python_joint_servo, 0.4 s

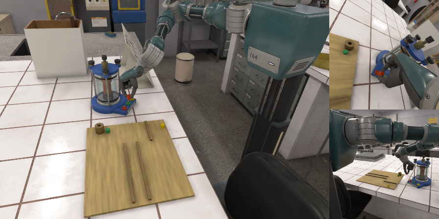R joints 78 77 -105 120 35 -74 103, 457 -353 115, -1 0 -100, 73 -69 0, 4, tips 16 33 124, 17 60 126, 6 45 63, -10 43 56, -22 42 51. Torso joints 817. Base. Camera 785 511 644, -43 -72 -55, -87 49 4
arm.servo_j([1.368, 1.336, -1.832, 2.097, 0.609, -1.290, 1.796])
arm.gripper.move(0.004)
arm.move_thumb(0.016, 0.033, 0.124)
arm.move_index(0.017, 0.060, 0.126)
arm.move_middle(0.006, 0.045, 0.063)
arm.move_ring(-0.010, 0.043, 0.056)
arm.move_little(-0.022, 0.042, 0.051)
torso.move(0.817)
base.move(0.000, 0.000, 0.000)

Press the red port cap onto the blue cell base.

arm.servo_j([1.308, 1.325, -1.843, 1.982, 0.559, -1.171, 1.782])
arm.gripper.move(0.000)
arm.move_thumb(0.019, 0.052, 0.118)
arm.move_index(0.019, 0.041, 0.118)
arm.move_ring(-0.010, 0.044, 0.056)
